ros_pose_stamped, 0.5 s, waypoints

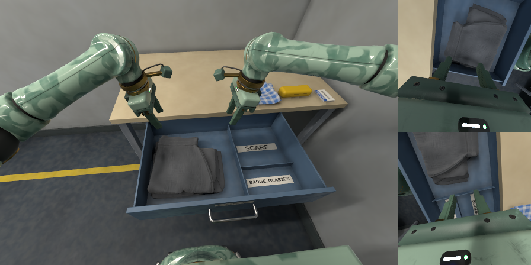R 524 -154 916, 3 18 -98, 100 -1 3, 42. L 534 90 926, 4 -23 -97, -100 1 -4, 59. Base. Head -6 52. Camera 177 -8 1282, 62 -6 -79, -10 -100 0
right_pose: {position: {x: 0.5245, y: -0.1539, z: 0.9165}, orientation: {x: -0.708, y: -0.700, z: -0.076, w: 0.054}}
right_gripper: {position: 0.0415}
left_pose: {position: {x: 0.5342, y: 0.0896, z: 0.9256}, orientation: {x: 0.699, y: -0.706, z: 0.093, w: 0.067}}
left_gripper: {position: 0.0590}
base: {forward: 0.0000, left: 0.0000, turn_left: 0.000}
head: {pan: -0.100, tilt: 0.902}

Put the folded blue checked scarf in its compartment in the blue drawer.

right_pose: {position: {x: 0.5586, y: -0.1609, z: 0.9113}, orientation: {x: -0.706, y: -0.702, z: -0.083, w: 0.039}}
left_pose: {position: {x: 0.5644, y: 0.0079, z: 0.9172}, orientation: {x: 0.700, y: -0.706, z: 0.095, w: 0.050}}
left_gripper: {position: 0.0490}
base: {forward: 0.0000, left: -0.0001, turn_left: 0.000}
